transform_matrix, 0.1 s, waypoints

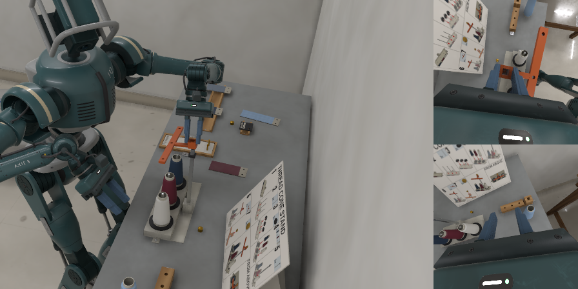R 451 -284 296, 69 18 -70, 25 -97 0, 40. L 448 64 304, 30 -49 -82, -93 -35 -12, 25. Base. Camera 1122 -1060 1283, -37 71 -60, 85 52 9
right matrix: 0.674 0.253 0.694 0.451 0.174 -0.967 0.184 -0.284 0.718 -0.003 -0.696 0.296; gripper: 0.040
left matrix: 0.228 -0.927 0.298 0.448 -0.794 -0.354 -0.495 0.064 0.564 -0.124 -0.816 0.304; gripper: 0.025
base: 0.000 0.000 0.000

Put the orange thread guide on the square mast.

right matrix: 0.682 0.255 0.686 0.451 0.178 -0.967 0.183 -0.283 0.710 -0.003 -0.705 0.296
left matrix: 0.229 -0.927 0.297 0.450 -0.793 -0.355 -0.496 0.064 0.565 -0.122 -0.816 0.297; gripper: 0.000
